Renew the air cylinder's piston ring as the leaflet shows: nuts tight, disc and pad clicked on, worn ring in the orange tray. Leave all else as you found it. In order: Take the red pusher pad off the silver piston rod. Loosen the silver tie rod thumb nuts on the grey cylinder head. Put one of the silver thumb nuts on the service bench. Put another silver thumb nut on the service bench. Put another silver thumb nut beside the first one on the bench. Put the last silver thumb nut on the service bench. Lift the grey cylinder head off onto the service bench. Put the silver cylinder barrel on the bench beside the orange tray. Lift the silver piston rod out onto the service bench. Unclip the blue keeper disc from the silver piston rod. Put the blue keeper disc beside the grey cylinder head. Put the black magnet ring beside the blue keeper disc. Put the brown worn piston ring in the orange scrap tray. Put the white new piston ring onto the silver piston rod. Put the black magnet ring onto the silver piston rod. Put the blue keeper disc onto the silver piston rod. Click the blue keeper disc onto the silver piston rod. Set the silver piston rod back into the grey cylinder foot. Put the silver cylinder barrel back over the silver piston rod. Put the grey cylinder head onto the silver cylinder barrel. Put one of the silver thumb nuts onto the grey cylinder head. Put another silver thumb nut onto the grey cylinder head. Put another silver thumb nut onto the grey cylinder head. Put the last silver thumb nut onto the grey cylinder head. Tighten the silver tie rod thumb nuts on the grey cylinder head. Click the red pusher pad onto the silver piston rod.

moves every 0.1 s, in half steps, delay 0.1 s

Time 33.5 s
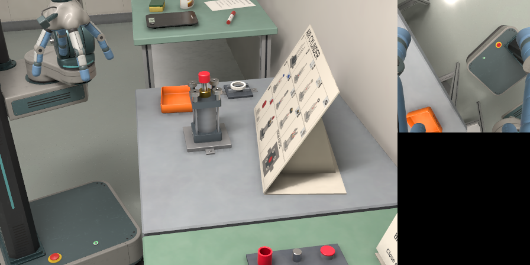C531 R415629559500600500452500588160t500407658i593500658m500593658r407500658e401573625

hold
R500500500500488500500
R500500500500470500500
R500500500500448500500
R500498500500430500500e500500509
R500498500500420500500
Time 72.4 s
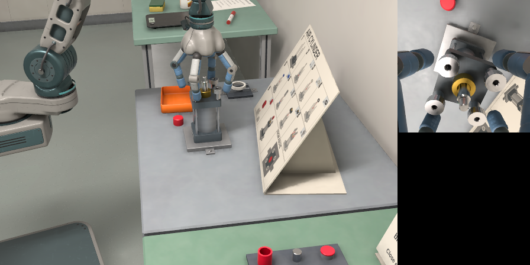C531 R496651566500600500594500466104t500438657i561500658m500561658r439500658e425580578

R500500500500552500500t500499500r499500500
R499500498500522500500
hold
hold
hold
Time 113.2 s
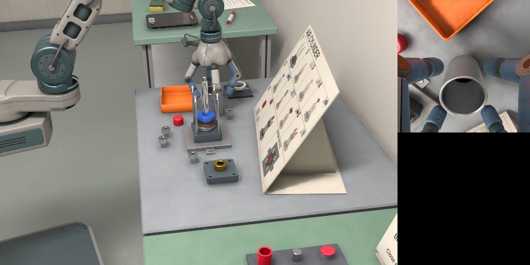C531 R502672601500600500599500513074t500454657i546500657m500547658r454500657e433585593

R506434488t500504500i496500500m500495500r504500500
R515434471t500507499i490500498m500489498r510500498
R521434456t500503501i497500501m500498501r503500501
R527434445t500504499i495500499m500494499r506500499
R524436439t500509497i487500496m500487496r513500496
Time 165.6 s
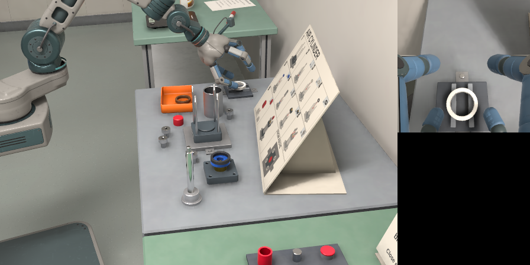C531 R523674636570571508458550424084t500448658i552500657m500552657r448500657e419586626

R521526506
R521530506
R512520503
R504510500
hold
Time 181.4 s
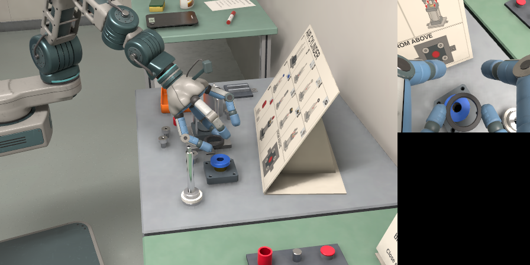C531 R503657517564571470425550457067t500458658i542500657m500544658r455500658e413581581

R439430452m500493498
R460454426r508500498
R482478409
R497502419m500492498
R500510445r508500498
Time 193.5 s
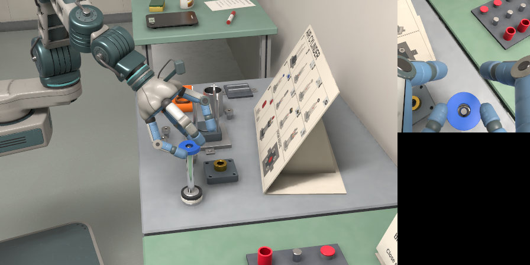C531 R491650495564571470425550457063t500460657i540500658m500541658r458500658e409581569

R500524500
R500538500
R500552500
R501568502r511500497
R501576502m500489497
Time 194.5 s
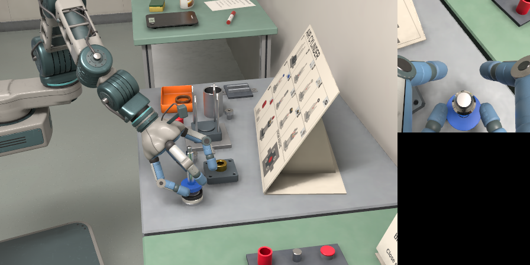C531 R491675496564571470425550457062t500460657i540500658m500541658r458500657e414588562

R500512500t500497500i504500500m500492497r509500497
R500508500
R500502500i503500500r508500498
Rm500492498
Rt500497500i503500499m500495498r505500498
Ri503500500m500496499r504500498
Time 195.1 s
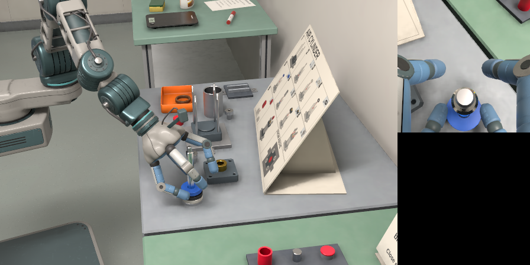C531 R491677496564571470425550457066t500457657i543500658m500542657r458500657e415589561

R502498499t500496500i504500500m500498499r501500499
Rt500497500m500499499r500500499
R502498499m500500499r499500499
Rm500501500r499500500
R500498500t500497500i503500500m500504500r496500500
R500498500m500505501r495500501
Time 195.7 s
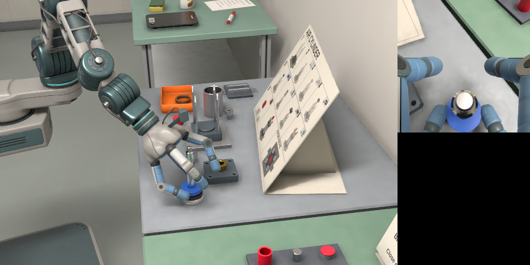C531 R491677495564571470425550457072t500452657i547500658m500544656r456500656e415589561

R502498499i503500500m500505501r494500501
Rm500504501
hold
Rm500502500
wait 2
R500484500
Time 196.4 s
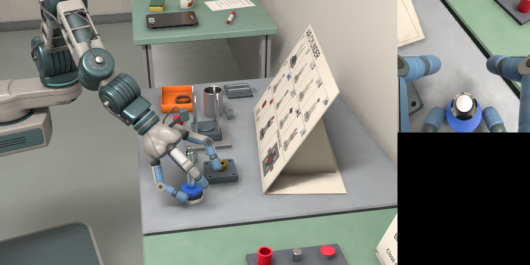C531 R491677495564571470425550457081t500450657i550500657m500550657r450500657e415589561

R498470501t500504500i496500500m500496500r504500500
R496476502t500508499i488500498m500488498r512500498
R496490502499500498500t500504500i495500500m500496500r504500500
R496500502t500505500i495500500m500495500r505500500
R496500502498500496500t500506499i492500499m500492499r508500499
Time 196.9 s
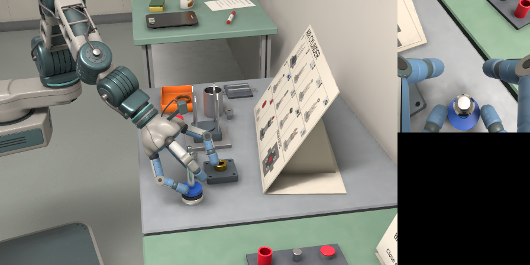C531 R491672496565570470425550457069t500455657i543500657m500543657r457500657e414587562

R496500500t500517495i475500492m500475492r525500492
R496500500499500498500t500504500i496500500m500496500r504500500
R496500502499500498500t500501502i499500502m500499502r501500502
R496500502498500496500t500498503i504500504m500504504r496500504
R496500502t500502501
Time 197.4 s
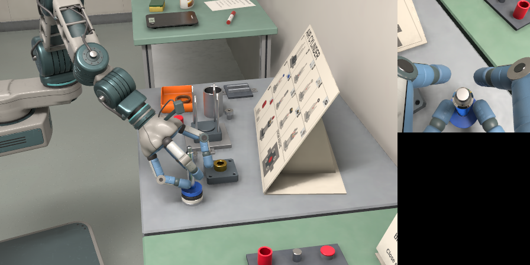C531 R490672496566568469426552457050t500464656i532500655m500533655r468500655e413587563

R495502503499500498500t500505501i497500501m500497501r503500501
R496504502t500505500m500497500r503500500
R500504500t500507497i488500496m500488496r512500496
R502506499t500514494i478500491m500478491r522500491
R500506500t500500501i501500500m500501500r499500500
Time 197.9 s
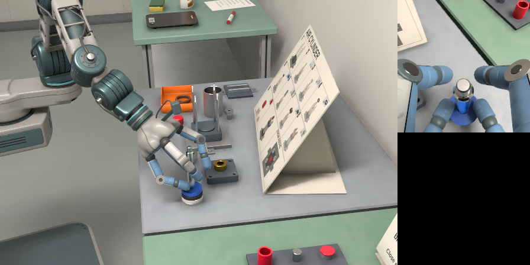C531 R489673496567567468427552456041t500469657i530500657m500530657r470500657e412587563

R498510501m500507503r492500503
R498514501t500493503m500511504r489500504
R500518500i506500502
R500518500m500502501r498500501
R500524500
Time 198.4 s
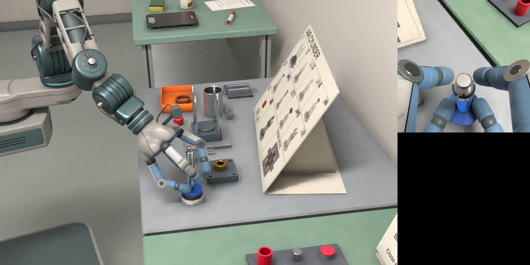C531 R489675496567567468427552456040t500470657i530500657m500529657r471500657e413588561

R500530500
Rm500504502r496500502
Rm500507503r493500503
R502522499m500509503r491500503
Rm500511504r489500504
Rm500512504r488500504
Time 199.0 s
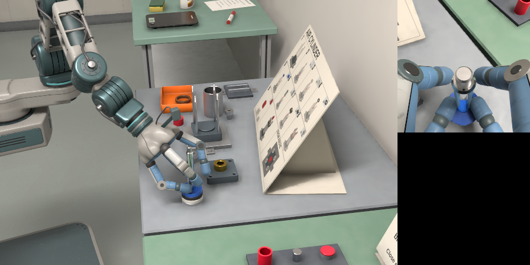C531 R489677496568566468427553456036t500470657i530500657m500525655r476500655e413589561

R502512499t500498500i502500500m500515504r484500504
R502496499m500517505r483500505
R502486499503500505500m500518505r482500505
R501486502506500513500m500516504r484500504
R502490504510500522500t500502499i496500499m500497499r502500499
R501490502514498529500t500506498i491500497m500483495r514500496
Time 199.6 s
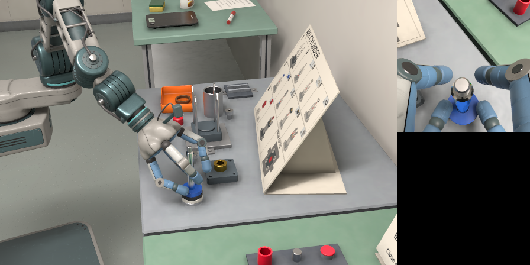C531 R489674496564570470425550457053t500468657i532500657m500540660r463500659e413587562

R500484500516498532500t500511496i483500494m500473491r525500491
R499482498515500535500t500500501i501500501m500496499r504500499
R500484500515500535500t500500501i498500500m500497499r503500499
R501486502515500535500t500495503i509500504m500508504r492500504
R500486500517500534500t500499500i501500501m500501501r498500501
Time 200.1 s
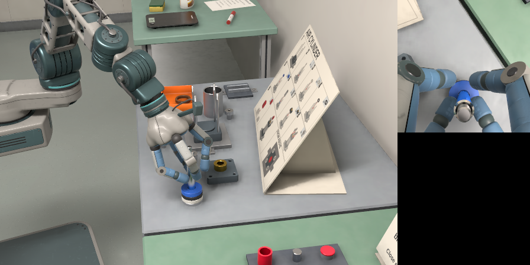C531 R488671497541589481413532462033t500473656i524500655m500525655r475500655e418587560

R502486499517500534500t500499501i504500502m500504502r497500502
R502488499515500535500t500501500i499500500m500499500r501500500
R499488498515500535500t500504499i493500498m500493498r507500498
R500490500512500530500t500501499i497500499m500497499r502500499
R499492498510500522500t500500501i502500501m500501501r499500501
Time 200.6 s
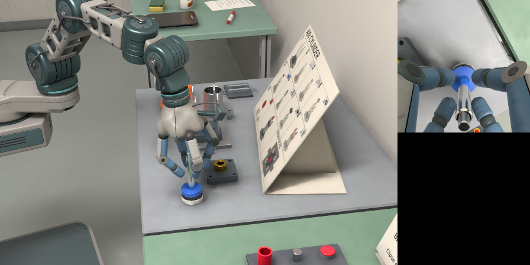C531 R487668497511599495407509465034t500473657i526500657m500526657r474500657e428595550

R501496502507500514500t500509501i492500501m500492501r508500501
R500500500i491500501m500491501r509500501
Rt500512500i489500500m500489500r511500500
Rt500503499i497500499m500496499r503500499
R500502500t500508495i488500493m500487493r512500493
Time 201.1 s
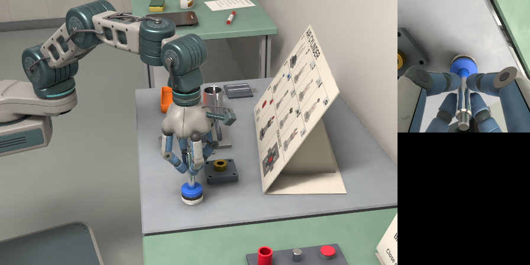C531 R487667497500600500406500466015t500483657i516500657m500517658r483500657e433601545

Rt500514491i477500485m500477485r523500485
Rt500519489i471500481m500471480r529500481
R500496500i473500482
R500482500t500517490
R500466500500498500500
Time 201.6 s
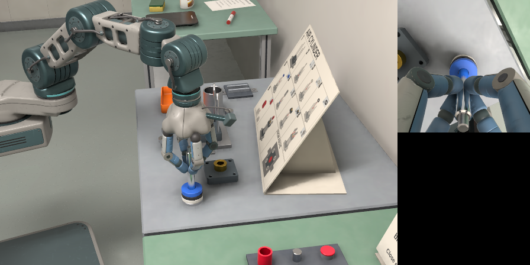C531 R487667497500600500406500466009t500486655i514500656m500514656r485500656e433601545

R498454501500490500500
R498444505500482500500e504502503
R495438518500474500500e505504520
R491436537500468500500e500488531
R490436554500464500500e483458537
